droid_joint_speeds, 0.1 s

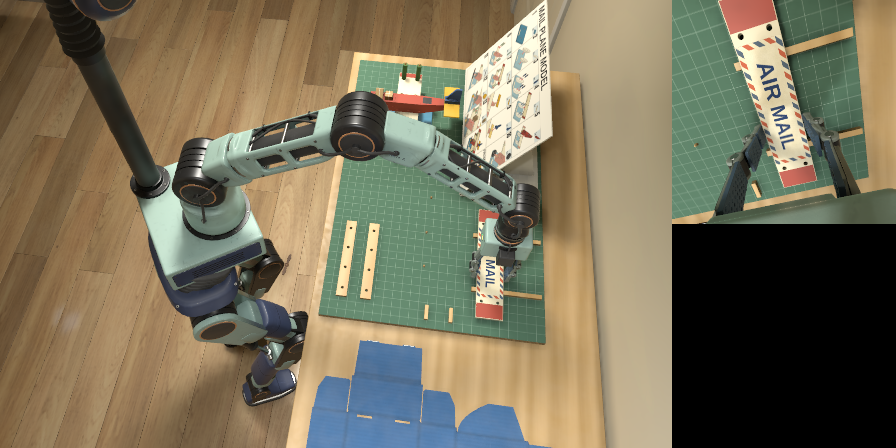R joints 31 53 -5 70 5 57 86, 545 -348 896, 0 0 -100, 84 -55 0, 61. Torso joints 378. Base. Camera -19 -759 2176, 20 46 -87, 91 -42 -1

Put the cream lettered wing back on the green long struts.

[0.00, 0.00, 0.00, 0.00, 0.00, 0.00, 0.00, 0.60, 0.000, 0.000, 0.000, 0.00]
